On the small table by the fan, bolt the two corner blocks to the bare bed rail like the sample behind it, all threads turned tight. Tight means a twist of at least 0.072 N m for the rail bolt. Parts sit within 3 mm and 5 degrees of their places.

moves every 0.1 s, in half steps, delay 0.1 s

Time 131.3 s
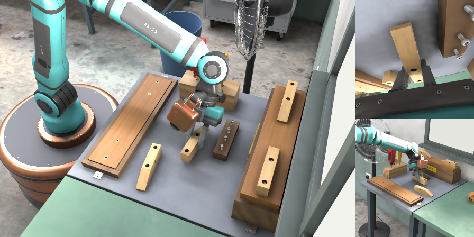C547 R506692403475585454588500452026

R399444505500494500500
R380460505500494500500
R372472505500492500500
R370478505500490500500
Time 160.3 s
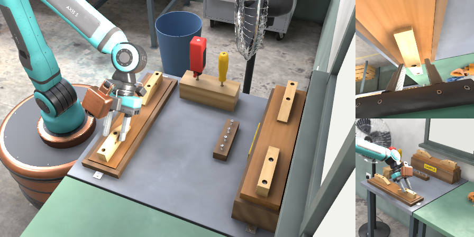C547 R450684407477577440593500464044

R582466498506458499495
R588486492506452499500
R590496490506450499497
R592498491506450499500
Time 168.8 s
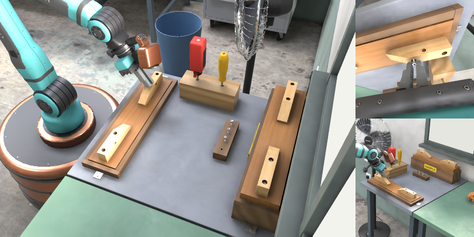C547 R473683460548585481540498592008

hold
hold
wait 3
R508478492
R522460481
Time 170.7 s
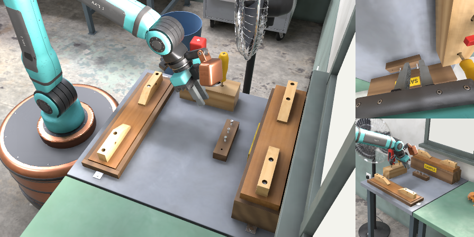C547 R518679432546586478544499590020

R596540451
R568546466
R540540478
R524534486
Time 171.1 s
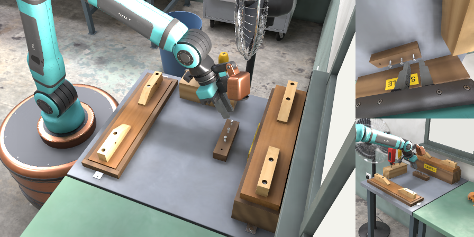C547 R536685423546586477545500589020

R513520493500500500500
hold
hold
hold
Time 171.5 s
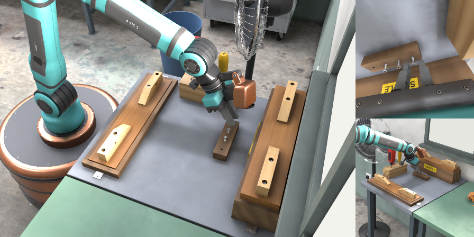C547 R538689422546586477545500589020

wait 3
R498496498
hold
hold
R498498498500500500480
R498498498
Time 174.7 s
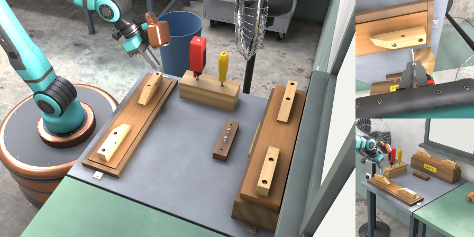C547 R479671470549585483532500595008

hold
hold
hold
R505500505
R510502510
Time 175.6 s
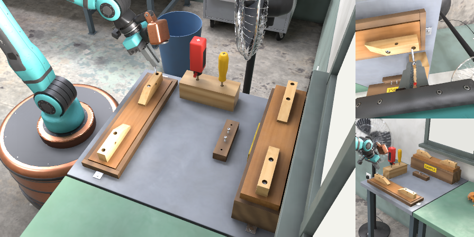C547 R479674475549586484530500595008

R500526502
R498530500
R498530498
R495524497
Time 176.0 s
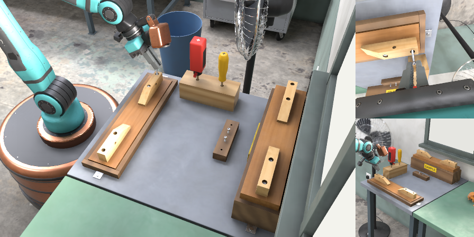C547 R479677475549586484530500595008

R495518497
R498512498
R498508500
R500506502
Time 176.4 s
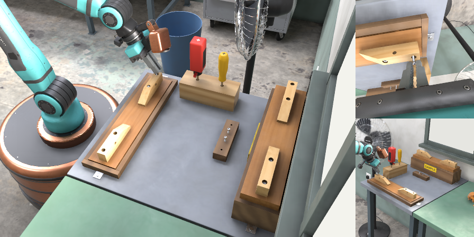C547 R479681475549586484530500595008

R499506504
R498508502
R498506502
hold
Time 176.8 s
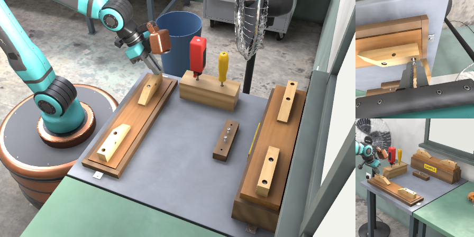C547 R479682475549586484530500595008

hold
hold
R498498500500500500512
hold
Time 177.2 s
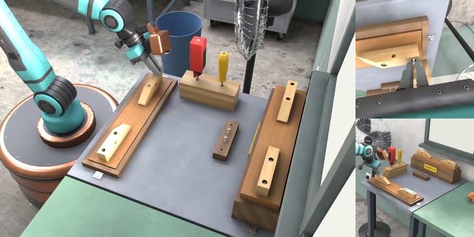C547 R479683475549586484530500595008

hold
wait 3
R502474489500502500500
R506454474
R517436441500506500500
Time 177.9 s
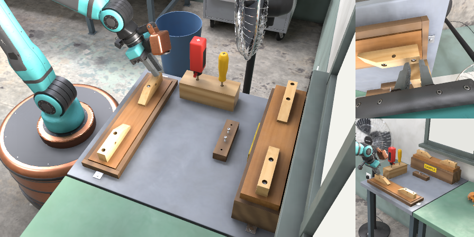C547 R479683475549586484530500595020

R526436408500508498500
R541446384500512498500
R553456373500514498500
R569472373500514500500
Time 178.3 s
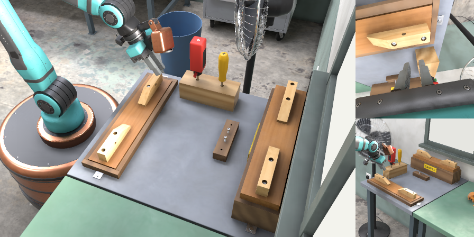C547 R483673463549585483534500594020

R581486379500514500500
R593502386498512500500
R601512395498512498500
R609520403498512500500
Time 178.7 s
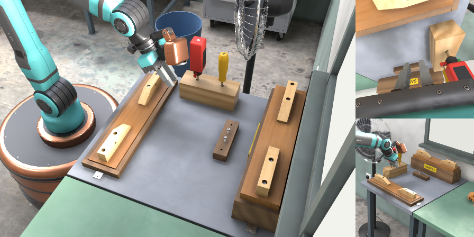C547 R495670444547586480540500591020

R614526408500510500503
R615528412500510500500
R616532416500508500500
R613540421500508498500
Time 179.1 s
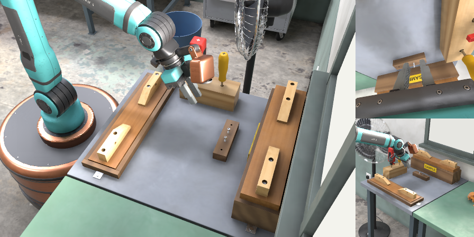C547 R512674429546586477546500589023

R606550426
R585556441498504498500
R562554457
R539544475
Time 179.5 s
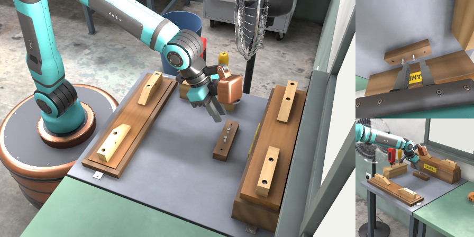C547 R530683416545586475549500587023

R526534486
hold
R505510497
hold
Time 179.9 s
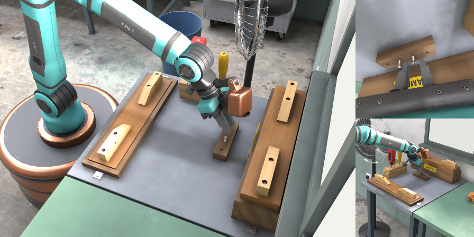C547 R535688414545586475549500587023

R498498500
hold
hold
R498498500500500500477
hold
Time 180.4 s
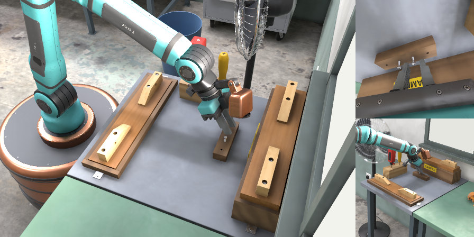C547 R535689414545586474549500587022

hold
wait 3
R498488500
R498472500
R498454500
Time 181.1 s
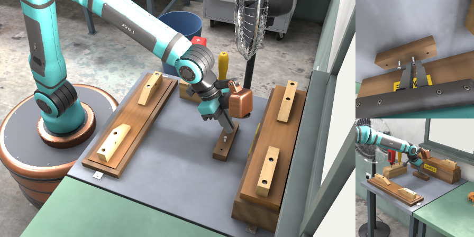C547 R535689414545586475549500587008

R498440500
R481432498500502500500
R454428496500506500500
R414436493500510500500
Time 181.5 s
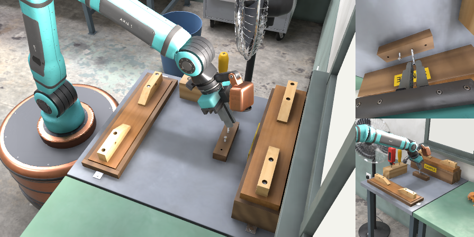C547 R534681414545586474549500587008

R381454492500514500500
R358472489500516500500
R348486490500518500500
R344490489500518500500
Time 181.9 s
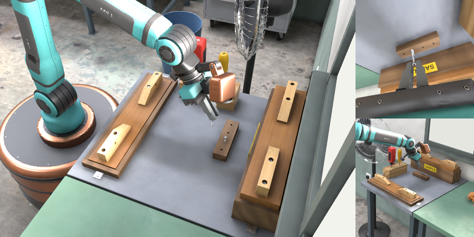C547 R519673412544586472554500584008

R344492489500520502500
R344490489500520502500
R344492489500520502500
R344492489500520502500
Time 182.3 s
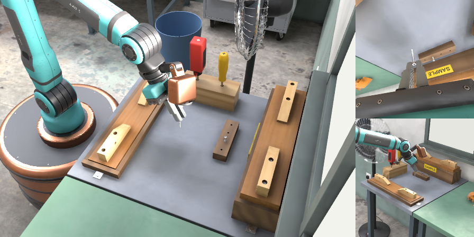C547 R492672410540586467564499577008

R342492491498522500500
R344494491498522500500
R344498493498522500500
R359502493500518502500
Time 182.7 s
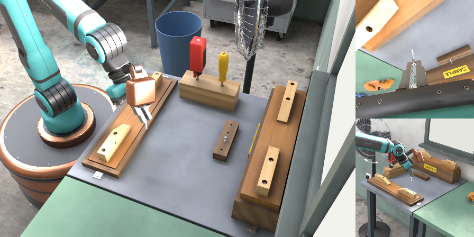C547 R471671409537585464571499571008

R382506494500516502500
R417504496
R452504499
hold
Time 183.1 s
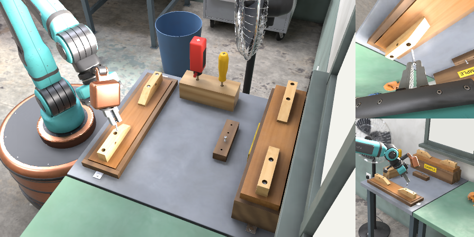C547 R452672408534586461577499564008

hold
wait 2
R500498502
R505502505500500498500
R507506505
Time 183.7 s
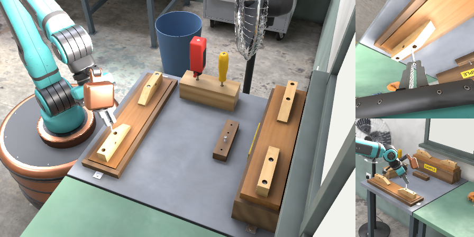C547 R449672408533586460577500563008

R508510506
R505516503500500498500
R503520503
R500526502
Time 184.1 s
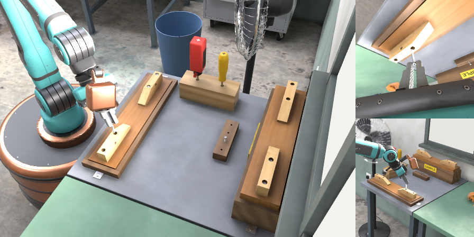C547 R450674408533585460577499563008

R498528502
R499528504
R499524504
R499518504
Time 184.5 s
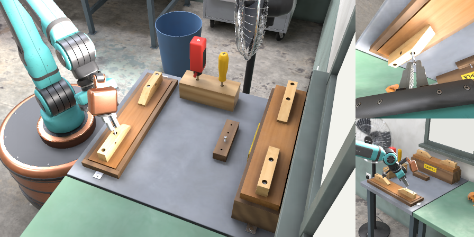C547 R451678408534585460577499563008

R500512502
R498508500
R498508500
R498508500
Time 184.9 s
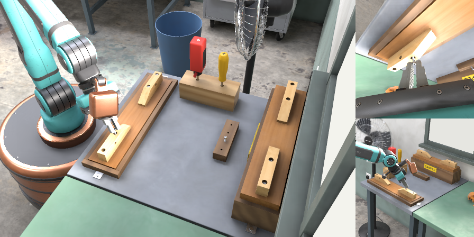C547 R451681409534585460577499563008

R498508500
hold
hold
hold
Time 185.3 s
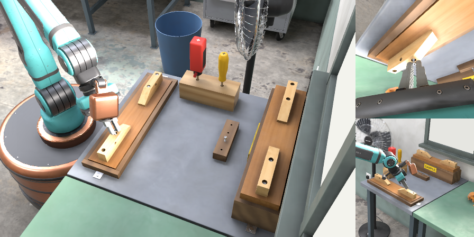C547 R451683408534585460577499563008

hold
R498498502500502500512
hold
hold
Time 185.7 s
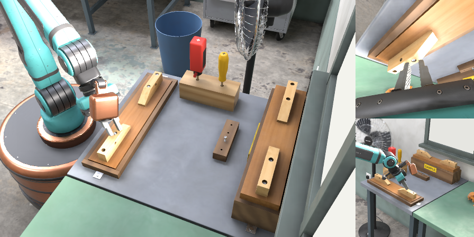C547 R451683408534585460578499563020

hold
R500498500
hold
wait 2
R515478501500498500500
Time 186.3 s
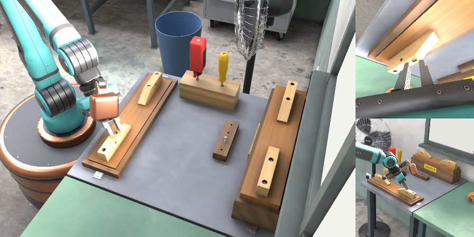C547 R451683408533585460578499563020

R535462502500494500500
R574460501500490500500
R611472501500486500500
R638488501500484500500
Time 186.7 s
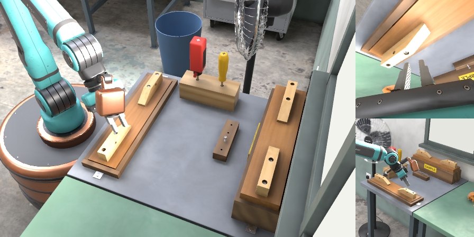C547 R459678408535585461575499566020

R652496502500482500500
R655498503500480500500
R655498503500478500500
R657500503500478500500
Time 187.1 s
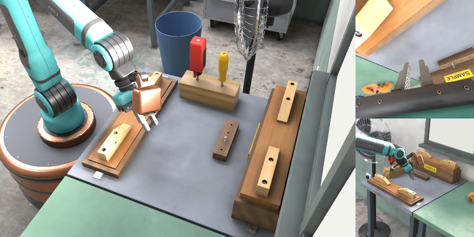C547 R480678408537586464569500572020

R657502503500478498500
R657502503500480498500
R654504502500480498500
R651512498500482500500
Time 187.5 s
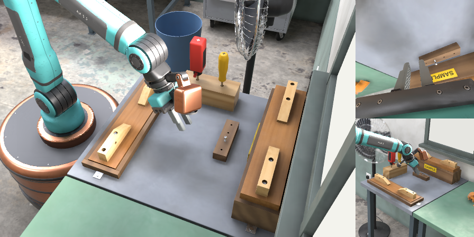C547 R508678409541586469560500580020

R642526494500484500500
R615538490500488500500
R583546487500492498500
R550544486
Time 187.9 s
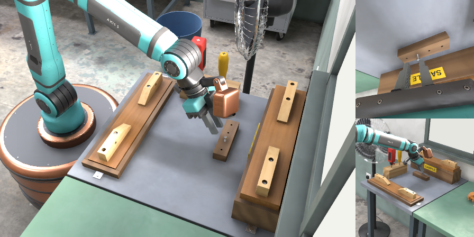C547 R526683408542586472554501584020

R528536489
R515524493
hold
hold
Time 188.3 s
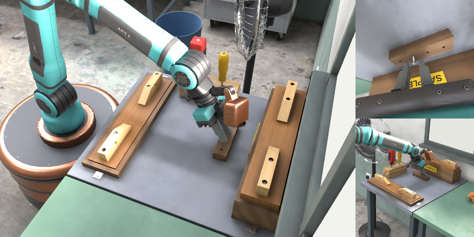C547 R531688406543586472553500585020

hold
hold
R498498500500500500480
hold
hold
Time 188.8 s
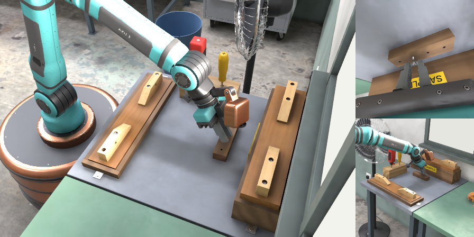C547 R531689406544586472553500585008

hold
R498488500
R498472500
R498454500
R498440502
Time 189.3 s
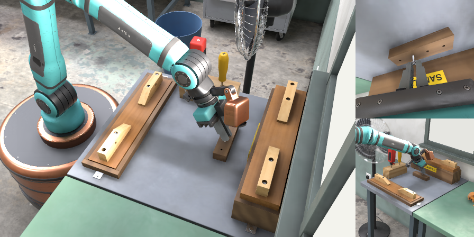C547 R531687406543586473553500585008

R485432499500502500500
R460428495500504500500
R424436491500508500500
R392452486500512500500
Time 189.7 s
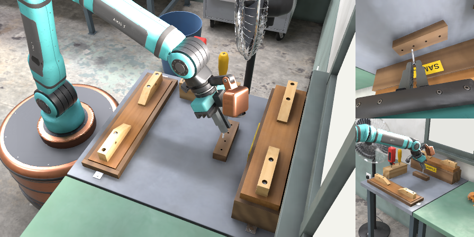C547 R528677405543586472554500584008

R371472484500516500500
R360486481500518500500
R358492479500518500500
R358492479500518500500
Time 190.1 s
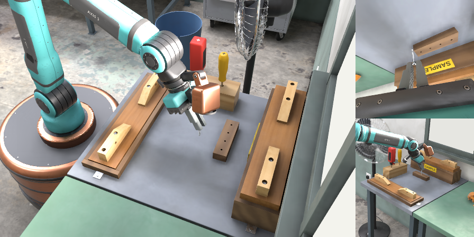C547 R509673402541586469561500580008

R358492479500518500500
R356492480500520502500
R356492480500520502500
R356492480498520502500
